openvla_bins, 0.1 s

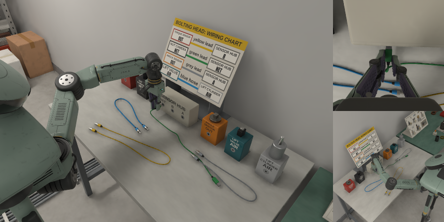R -51 -25 1230, 2 77 64, 70 44 -56, 13. Base. Camera 801, 1 -78 -62

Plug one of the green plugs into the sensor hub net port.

129 128 129 128 128 128 0 128 128 128
